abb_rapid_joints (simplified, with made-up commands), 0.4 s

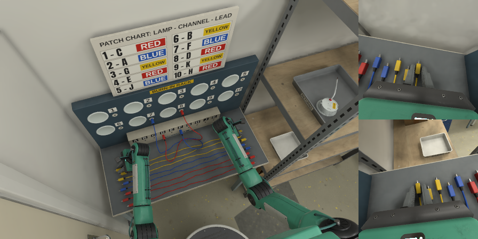R joints 31 -4 -5 67 -42 -100 89, 665 -311 796, 0 -64 -76, -100 0 0, 19. L joints 33 11 -19 69 -21 -104 96, 664 376 796, 0 64 -77, 100 0 0, 19. Torso joints 693. Base. Camera 211 208 2031, 45 -16 -88, -32 -95 1
T_ROB_R: MoveAbsJ [31.4,-4.5,-4.6,66.9,-42.1,-100.4,89.4], v10, fine, tool0;
T_ROB_R: g_MoveTo 19.0;
T_ROB_L: MoveAbsJ [32.6,11.1,-18.8,68.8,-20.6,-103.6,95.6], v10, fine, tool0;
T_ROB_L: g_MoveTo 18.8;
Set_torso [692.8];
Set_base [0.0,0.0,0.0];

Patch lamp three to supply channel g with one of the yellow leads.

T_ROB_R: g_MoveTo 0.0;
T_ROB_L: MoveAbsJ [32.7,11.0,-18.8,68.7,-20.6,-103.6,95.6], v10, fine, tool0;
T_ROB_L: g_MoveTo 0.0;
Set_base [-0.1,0.0,0.0];
